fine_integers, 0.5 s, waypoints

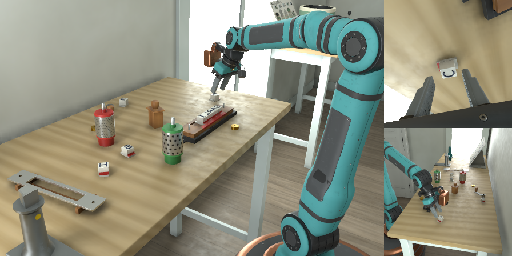R 558 -244 55, 39 -7 -92, 17 99 0, 44. Camera -145 943 518, 52 -74 -42, -82 -58 2
55848,-24388,5465,2333,27298,-514,4426

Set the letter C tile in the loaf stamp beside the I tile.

57029,-24438,2381,2564,27202,-566,4426
